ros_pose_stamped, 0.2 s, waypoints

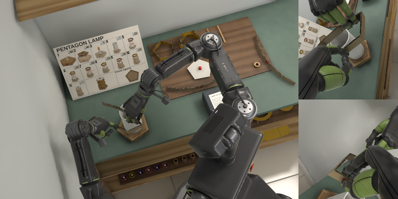R 431 -46 254, 4 10 -99, 31 94 10, 0, tips 15 38 124, 23 52 126, 5 53 125, -10 43 56, -22 42 51. L 514 85 257, 0 15 -99, 9 98 15, 0, tips 32 -78 94, 29 -110 121, 6 -40 64, -10 -37 58, -22 -37 55. Base. Camera -68 450 1740, 30 -36 -88, -87 -48 -9
right_pose: {position: {x: 0.4307, y: -0.0461, z: 0.2535}, orientation: {x: 0.159, y: 0.986, z: 0.051, w: 0.011}}
right_gripper: {position: 0.0000}
right_thumb: {thumb_x: 0.0145, thumb_y: 0.0381, thumb_z: 0.1238}
right_index: {index_x: 0.0233, index_y: 0.0517, index_z: 0.1257}
right_middle: {middle_x: 0.0053, middle_y: 0.0527, middle_z: 0.1251}
right_ring: {ring_x: -0.0100, ring_y: 0.0431, ring_z: 0.0556}
right_little: {little_x: -0.0218, little_y: 0.0415, little_z: 0.0508}
left_pose: {position: {x: 0.5144, y: 0.0845, z: 0.2573}, orientation: {x: -0.044, y: -0.996, z: -0.076, w: 0.001}}
left_gripper: {position: 0.0000}
left_thumb: {thumb_x: 0.0325, thumb_y: -0.0782, thumb_z: 0.0942}
left_index: {index_x: 0.0287, index_y: -0.1098, index_z: 0.1212}
left_middle: {middle_x: 0.0057, middle_y: -0.0405, middle_z: 0.0637}
left_ring: {ring_x: -0.0098, ring_y: -0.0373, ring_z: 0.0584}
left_little: {little_x: -0.0221, little_y: -0.0375, little_z: 0.0546}
base: {forward: 0.0000, left: 0.0000, turn_left: 0.000}

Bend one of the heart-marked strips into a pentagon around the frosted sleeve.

right_pose: {position: {x: 0.4304, y: -0.0461, z: 0.2537}, orientation: {x: 0.159, y: 0.986, z: 0.051, w: 0.011}}
right_thumb: {thumb_x: 0.0159, thumb_y: 0.0540, thumb_z: 0.1179}
right_index: {index_x: 0.0218, index_y: 0.0431, index_z: 0.1214}
right_middle: {middle_x: 0.0051, middle_y: 0.0457, middle_z: 0.1217}
right_ring: {ring_x: -0.0102, ring_y: 0.0434, ring_z: 0.0554}
right_little: {little_x: -0.0214, little_y: 0.0415, little_z: 0.0508}
left_pose: {position: {x: 0.5049, y: 0.0577, z: 0.2563}, orientation: {x: -0.044, y: -0.997, z: -0.058, w: 0.001}}
left_thumb: {thumb_x: 0.0331, thumb_y: -0.0783, thumb_z: 0.0944}
left_index: {index_x: 0.0289, index_y: -0.1096, index_z: 0.1219}
left_middle: {middle_x: 0.0056, middle_y: -0.0398, middle_z: 0.0639}
left_ring: {ring_x: -0.0099, ring_y: -0.0374, ring_z: 0.0583}
left_little: {little_x: -0.0222, little_y: -0.0375, little_z: 0.0551}
base: {forward: 0.0001, left: 0.0000, turn_left: 0.000}
